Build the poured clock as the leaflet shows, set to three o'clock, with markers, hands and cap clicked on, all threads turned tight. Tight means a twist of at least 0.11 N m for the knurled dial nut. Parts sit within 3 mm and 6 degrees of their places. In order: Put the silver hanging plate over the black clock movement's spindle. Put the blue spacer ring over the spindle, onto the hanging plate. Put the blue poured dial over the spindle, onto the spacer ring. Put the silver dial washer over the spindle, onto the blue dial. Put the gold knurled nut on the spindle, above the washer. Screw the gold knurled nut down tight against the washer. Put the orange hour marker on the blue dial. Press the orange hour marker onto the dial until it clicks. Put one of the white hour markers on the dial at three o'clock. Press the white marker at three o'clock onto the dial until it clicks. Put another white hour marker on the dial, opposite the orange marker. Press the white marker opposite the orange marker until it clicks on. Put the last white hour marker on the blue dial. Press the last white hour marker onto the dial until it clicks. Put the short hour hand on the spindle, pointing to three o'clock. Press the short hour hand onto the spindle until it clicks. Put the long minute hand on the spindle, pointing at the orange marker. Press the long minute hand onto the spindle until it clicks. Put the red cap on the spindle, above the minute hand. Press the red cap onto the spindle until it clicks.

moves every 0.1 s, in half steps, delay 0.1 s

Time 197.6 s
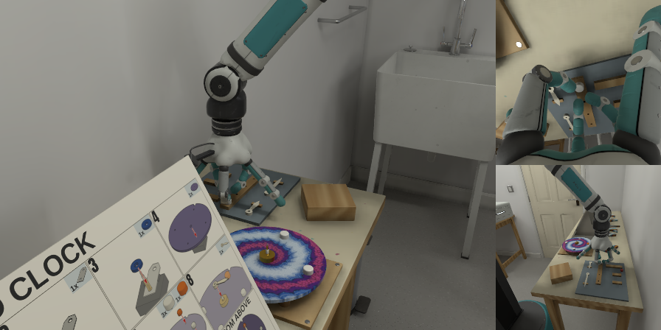C526 R491623467500600501512499599022t500481632i610464631m511515633r489516633l387463629e563489449

hold
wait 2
R502508501
R500518503
R500520503
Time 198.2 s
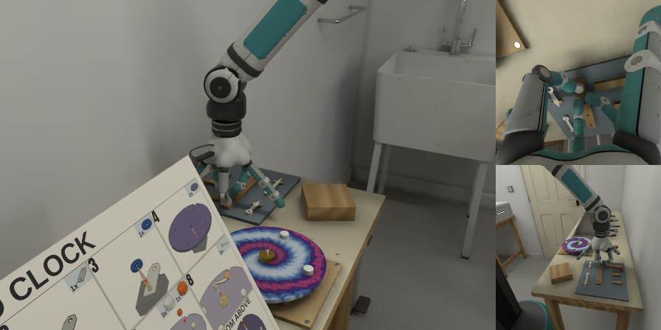C526 R491624468500600501511499599022t500481632i610464631m511515633r489516633l387463629e562490449

R502516501
hold
R503500500
hold
hold
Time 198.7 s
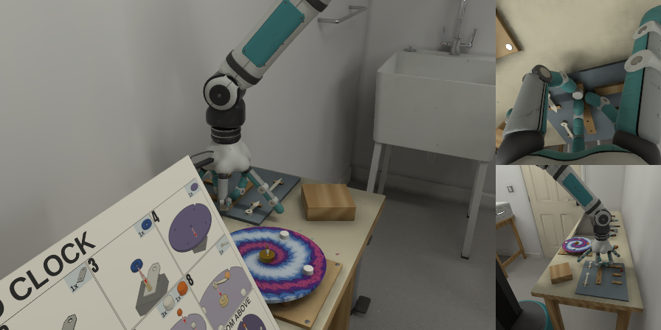C526 R491627468500600501511499599022t500481632i610464631m511515633r489516633l387463629e561493450

Rt500502500i502499498m499499500r501498500
Rt500505500m497496500r503496500
hold
Rt500505500m497496500r503496500
Rt500500501i502499498m497496500r500499500
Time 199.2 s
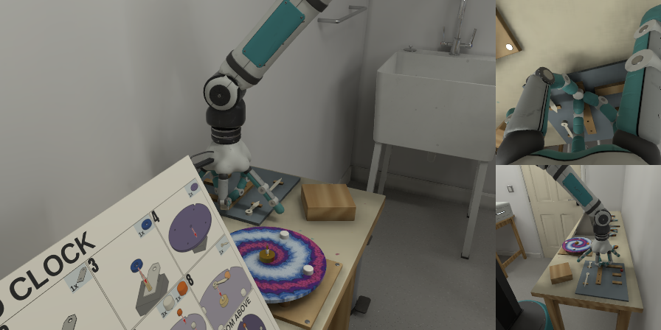C526 R491627468500600501511499599014t500485633i611464631m509512633r491513633l387463629e561493450

Rt500501499m499499499r500499499l501500501
Ri499500500l503501503
Rr501499499l505502504
Ri498501502l505502504
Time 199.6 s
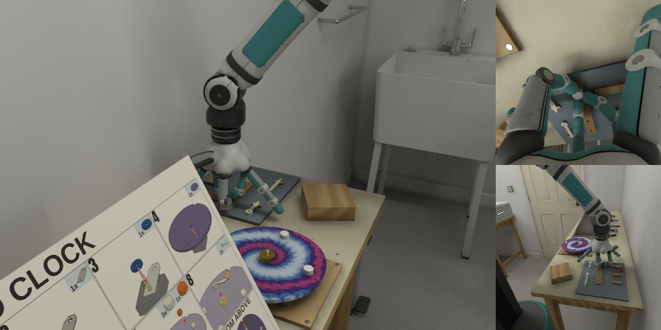C526 R491627468500600501511499599014t500485632i610464632m508512633r491512633l389464630e561493450

hold
Rl502501502
hold
R503494502
R503490502
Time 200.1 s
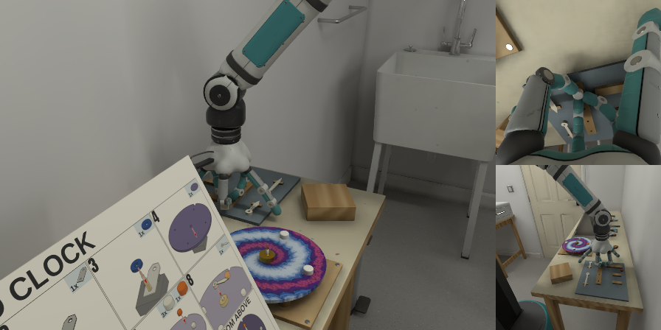C526 R491627468500600501511499599014t500485632i609465633m509512633r491512633l393466634e561493450

R502488501
R503486500
R503484500
R503480500
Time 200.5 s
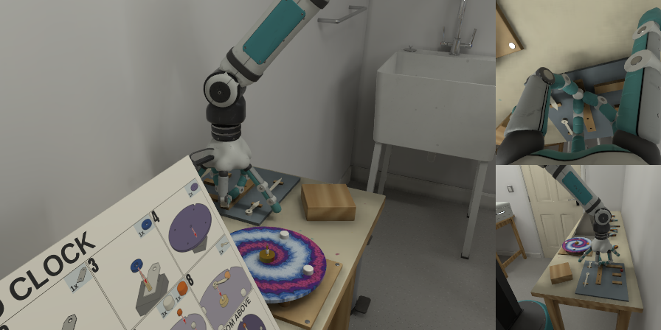C526 R491625468500600501511499599014t500485632i609465633m509512633r491512633l394466635e562491449

R504468491499504502500
R507456478499508502500
R509458447497514500500
R515470415496524499500
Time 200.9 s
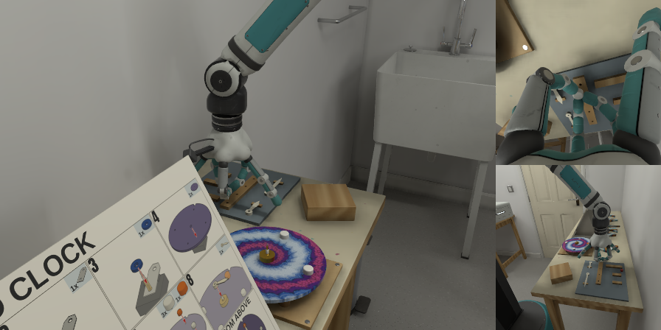C526 R491619465499600500514500599014t500485632i609465633m509512633r491512633l394466635e564486448

R518478394496530502500
R520482388496532502500
R522484385494532501500
R522484385493532500500
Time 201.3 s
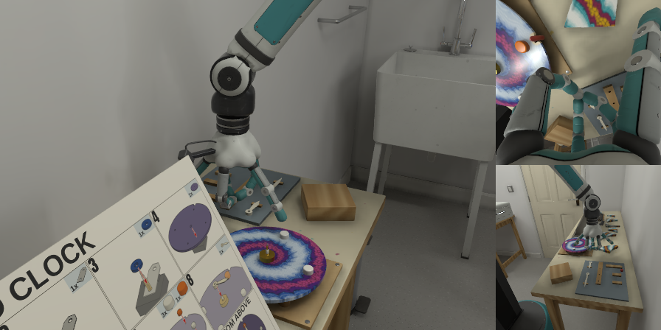C526 R494614444498600498535503594014t500485632i609465633m509512633r491512633l394466635e566477437

R521482387494532501500
R521484387494532501500
R520496391492532501500
R519510403492528501500
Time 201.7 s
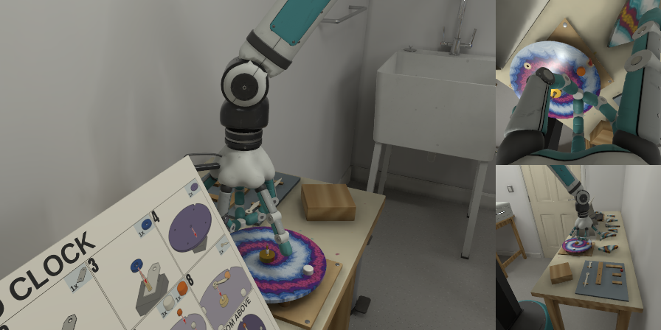C526 R499611418497600495556506582014t500485632i609465633m509512633r491512633l394466635e569472425

R515526422492520501500
R509536440492514501500
R501530458
R495516469
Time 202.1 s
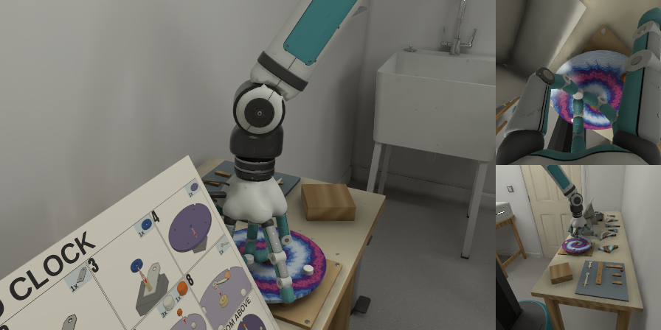C526 R501616400495599490569511571014t500485632i609465633m509512633r491512633l394466635e568475417

R497506483500500500500
hold
hold
hold
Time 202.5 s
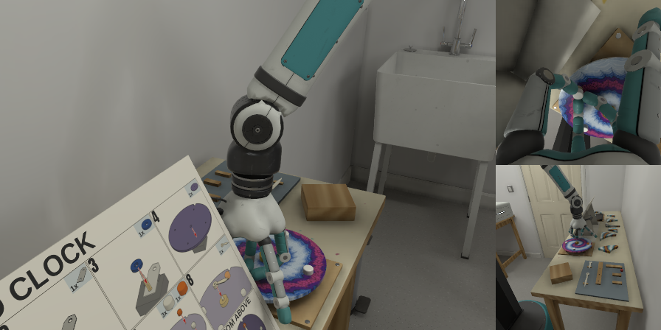C526 R500619395495599489570511571014t500485632i609465633m509512633r491512633l394466635e567477414

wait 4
R504498501
R504500501
R503504500
R503508500
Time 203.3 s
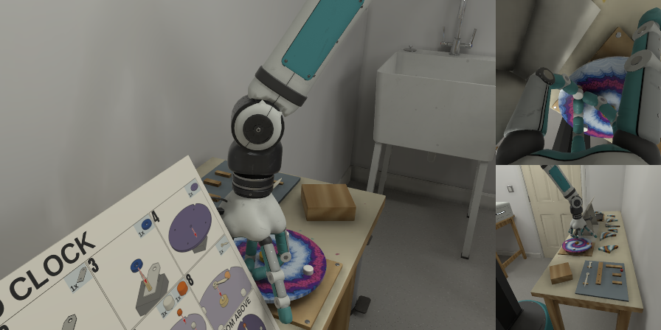C526 R501619395495599489570511571014t500485632i609465633m509512633r491512633l394466635e567477414

R503508502
R503508502
hold
R503500500
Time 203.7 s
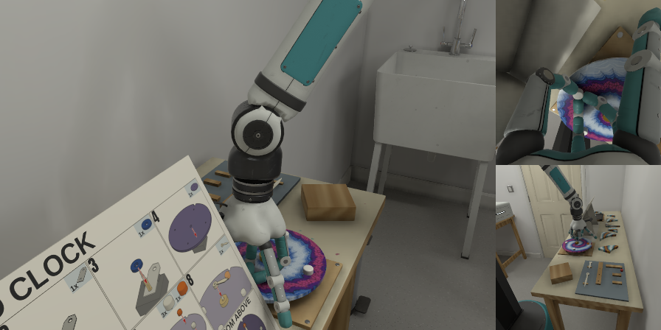C526 R501621396495599489570511571014t500485632i609465633m508512633r491512633l394466635e566479414

hold
hold
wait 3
Rt500501500r501499499
Rt500500499r500499500
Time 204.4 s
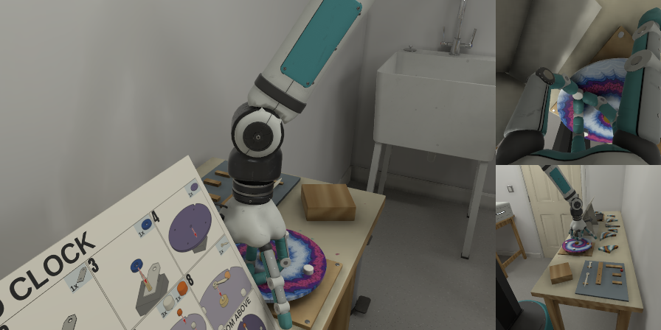C526 R501622395495599489570511571014t500485632i609465633m508512632r491512633l394466635e566479414

Rt500499500m500501500r500501500
Rm501501500r499501500
Rt500499500m501502500r499502500
Rt500498500m501502500r499502500
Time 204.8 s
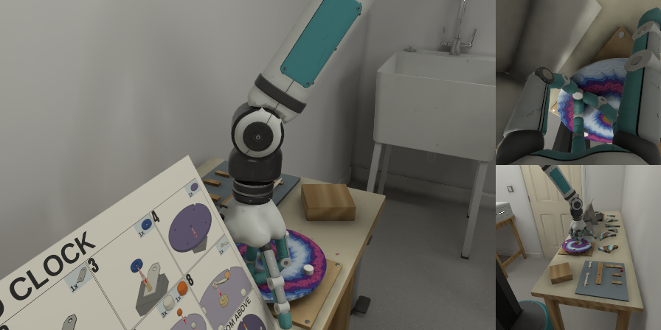C526 R501622395495599489570511571015t500484633i609465633m509512632r491513633l394466635e566479414

Rt500497500m502503500r498503500
Rr498502500
hold
hold
R503496502
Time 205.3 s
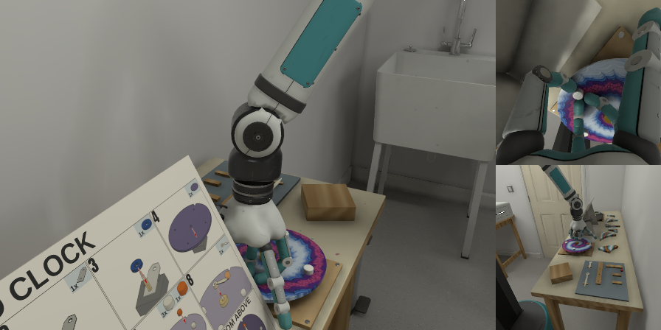C526 R501622395495599489570511571022t500481633i609465633m510515632r489516633l394466635e566479414

R503490502
R503484502i501500499l498499498
R504482501i502499498l496498497
R504486501i503499497l495498496
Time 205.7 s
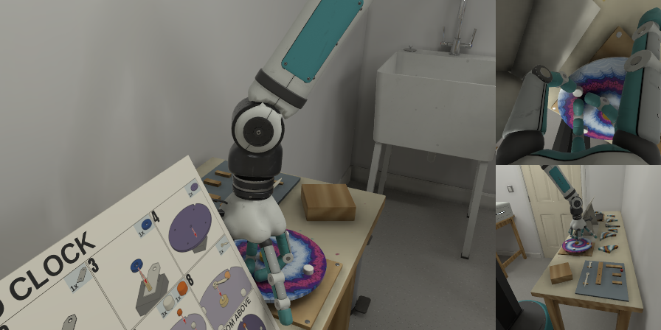C526 R501620396495599489570511571022t500481633i609465633m511515632r489516633l393466634e567478414

Rl496498496
R500496500l498499498
Ri504499496l499500498
hold
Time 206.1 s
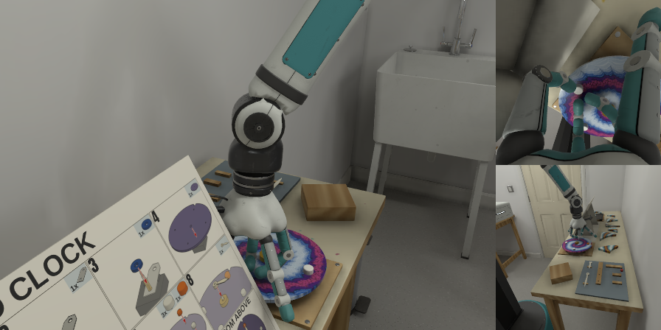C526 R501618396495599489570511571022t500481633i609465633m511515632r489516633l390464632e567477415

R505492511502494501500l496499496
R508484526504484501500i502499498l496499496
R510474544504472501500l496499496
R512466561507460500500
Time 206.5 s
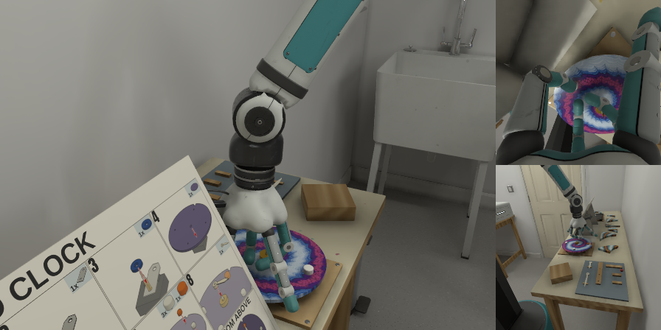C526 R501616399495599491563510577022t500481633i609465633m511515632r489516633l390464632e568475416

R515464568509444502500i504499496
R517470562509428502500
R519480546509416502500
R517492527506406502500
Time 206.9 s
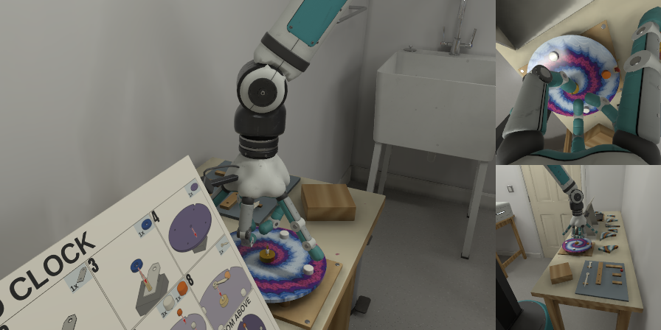C526 R504610413497600495522506597022t500481633i610465632m511515632r489516633l391465632e571469422

R518502513503400502500
R517504507502400504500
R518504506502400504500
R518504506502400504500
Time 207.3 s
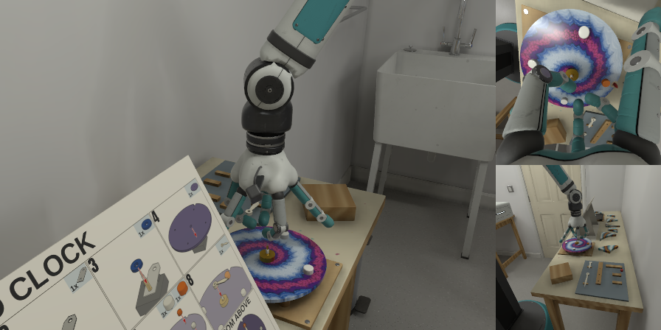C526 R508610416498600496449503586022t500481633i610465632m511515632r489516633l391465632e572468423

R509506494502402504500
R499510474502406504500
R489514455502414504500
R480516443499428504500
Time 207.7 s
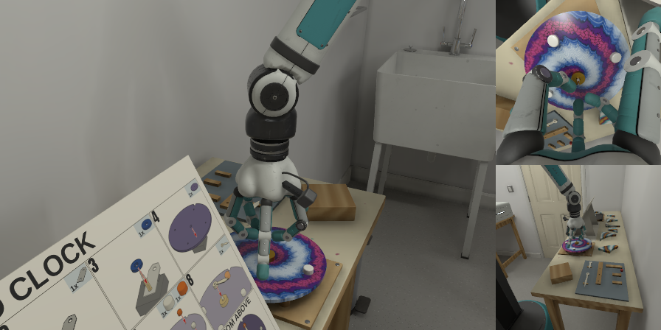C526 R508613412498600496405499530022t500481633i610465632m511515632r489516633l391465632e572468422

R477514441499442504500
R479512447500452503500
R484508461500464503500
R490506473499474502500
